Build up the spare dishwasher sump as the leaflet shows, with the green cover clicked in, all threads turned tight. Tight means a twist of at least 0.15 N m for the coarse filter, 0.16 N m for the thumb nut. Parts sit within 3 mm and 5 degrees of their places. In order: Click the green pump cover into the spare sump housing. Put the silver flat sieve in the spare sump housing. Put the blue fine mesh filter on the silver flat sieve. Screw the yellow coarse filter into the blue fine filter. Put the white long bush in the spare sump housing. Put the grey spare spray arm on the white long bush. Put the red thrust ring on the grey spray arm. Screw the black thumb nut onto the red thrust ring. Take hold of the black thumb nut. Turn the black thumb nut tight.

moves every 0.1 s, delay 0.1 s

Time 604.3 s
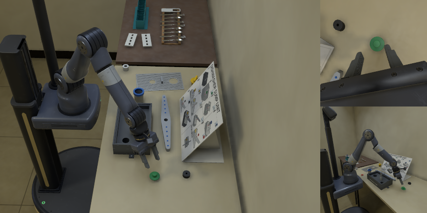C543 R497814490532590470431500428051e437699547

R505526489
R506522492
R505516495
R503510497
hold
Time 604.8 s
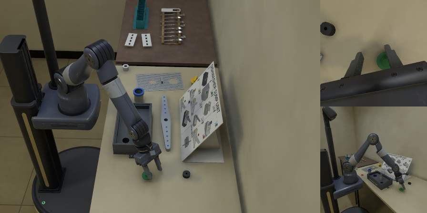C543 R500827485531590470431500428051e444707539

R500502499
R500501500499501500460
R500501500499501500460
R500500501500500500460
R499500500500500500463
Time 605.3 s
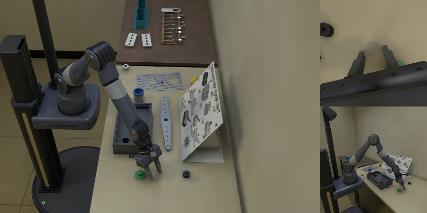C543 R501828485531590469430500429038e445708539

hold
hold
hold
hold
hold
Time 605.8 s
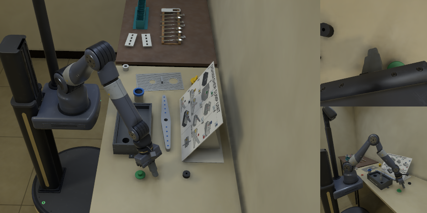C543 R500828484531590469430500429000e444708539

hold
R498495501500500500514
R495489501500500500526
R491483502500499500500
R487480504500498500530
R480483506500496500500
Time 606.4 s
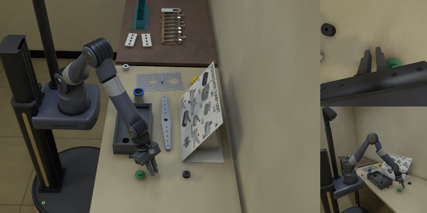C543 R498823485531590469430500428018e442705541

R473490507501493500524
R469494508501492500500
R470496508500492500500
R475497507500493500500
R482498505500494500500
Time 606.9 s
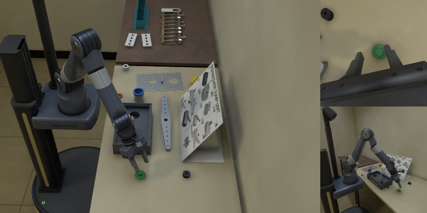C543 R484817489535590474439500420051e430697544

R491500502
hold
R500501500
hold
R500502500
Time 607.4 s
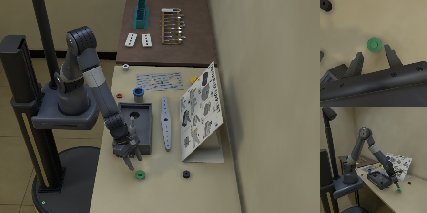C543 R480816490536590475444500417051e427695545

R502506498
R505511496
R507517495
R508521495
R508520494
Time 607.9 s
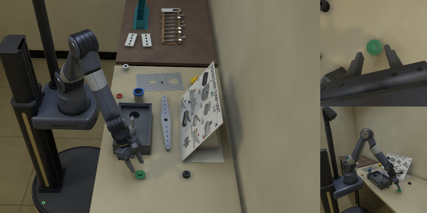C543 R481819489536590475444500417051e430698542

R507517495
R505512497
R503508499
hold
R500502500
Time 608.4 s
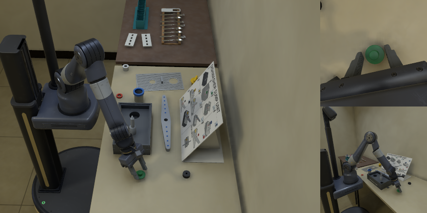C543 R485828486536590475444500417051e435704537

hold
R500501500500500500460
R500501500500500500460
R500501500500500500460
R499501500500500500463
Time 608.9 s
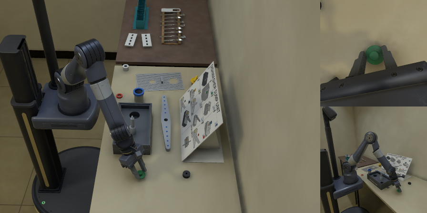C543 R485829486536590475444500417033e435704537

hold
hold
hold
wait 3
R500489501
R499475503500498500500
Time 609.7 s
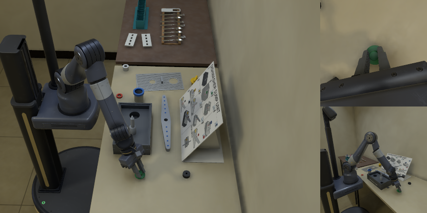C543 R485828486536590476444500417020e435704536

R497461509500495500500
R494454517500493500500
R488456531500492500500
R484466544500490500500
R481477553500489500500
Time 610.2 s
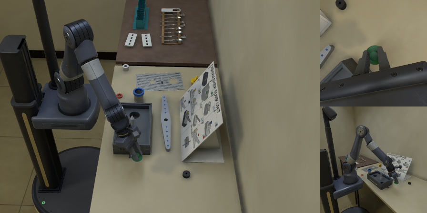C543 R481806496539590479453500411020e424691551

R479487558501488500500
R478498558501489500500
R479507556500490500500
R484519543500492500500
R490528526501495500500
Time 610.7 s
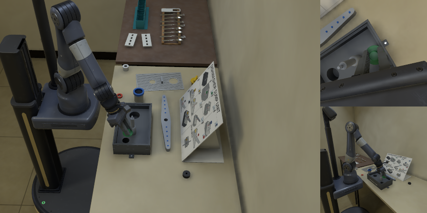C543 R471802524542590486471499404020e410683571

R495527512501497501500
R498519504
R500510500
R500504499
hold
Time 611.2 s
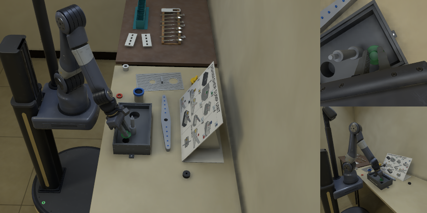C543 R468812531542590489476500403020e415685566

hold
hold
R500503499
R499504499
R499505498
R499506498
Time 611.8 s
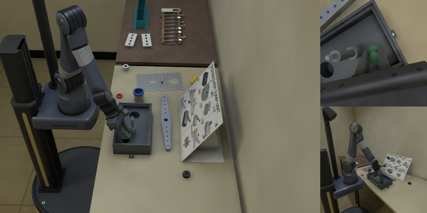C543 R468813531542590489476500403020e416685565

R499506497
R498506498
R499506499
R500506500
R500506500
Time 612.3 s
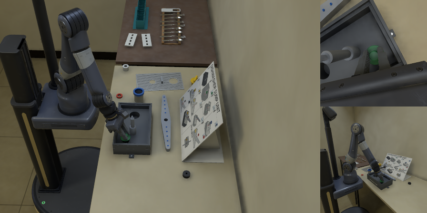C543 R468816530542590489476500403020e418686562

R500507500
R500507500
R500506500
R499506500
R499507500
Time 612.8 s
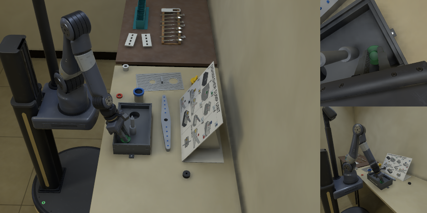C543 R468819530542590489476500403020e421687560

R500506500
R500506501
R500508501
R500510501
hold
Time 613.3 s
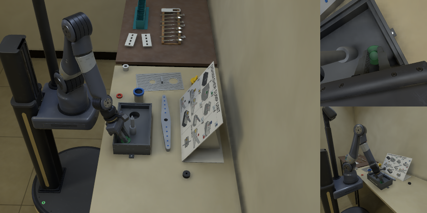C543 R468820530543589488475499403020e422688558

hold
hold
R500508501
R500507501
R500505501
R499502501
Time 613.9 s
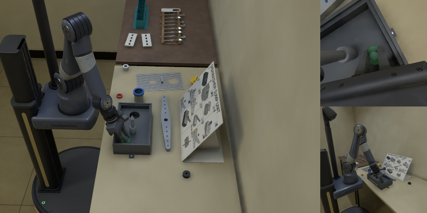C543 R468820530543589488475499403020e422688558

R499501501
R499500501
R499499501
hold
hold
